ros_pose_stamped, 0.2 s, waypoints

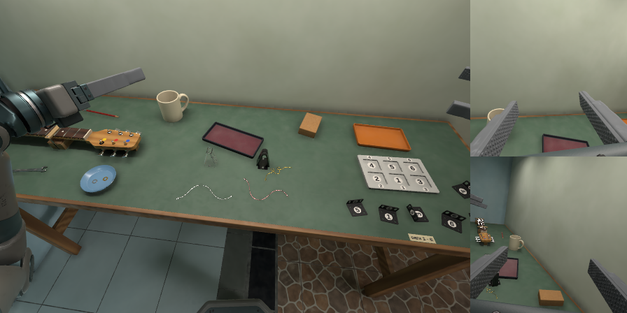R 501 -469 312, 65 75 -7, 76 -65 7, 128. L 585 230 301, 82 -55 -16, -46 -80 40, 97. Camera 130 -3 556, 65 -2 -76, -3 -100 0
right_pose: {position: {x: 0.5006, y: -0.4686, z: 0.3125}, orientation: {x: -0.654, y: -0.328, z: -0.630, w: 0.260}}
right_gripper: {position: 0.1280}
left_pose: {position: {x: 0.5845, y: 0.2299, z: 0.3014}, orientation: {x: 0.759, y: -0.067, z: 0.568, w: 0.311}}
left_gripper: {position: 0.0966}

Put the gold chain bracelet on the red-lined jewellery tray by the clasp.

right_pose: {position: {x: 0.5008, y: -0.4689, z: 0.3122}, orientation: {x: -0.654, y: -0.328, z: -0.631, w: 0.259}}
left_pose: {position: {x: 0.5907, y: 0.1764, z: 0.2698}, orientation: {x: 0.820, y: -0.078, z: 0.503, w: 0.260}}
left_gripper: {position: 0.0826}
